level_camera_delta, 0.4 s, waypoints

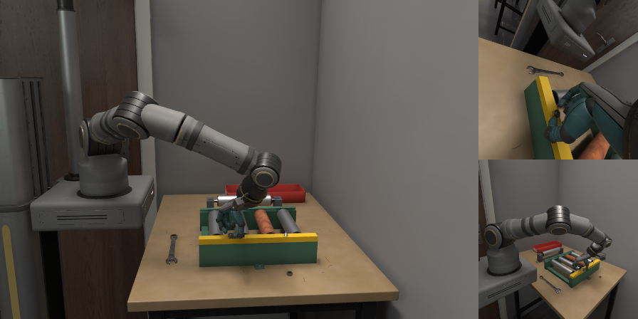R -18 390 906, 0 100 -1, -68 1 74, 14, tips 14 20 91, 14 58 92, 5 37 62. Base. Camera 465, 0 21 98, 100 -1 0

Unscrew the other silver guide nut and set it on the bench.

R500500501501506500501t500500500i500501500m500500500
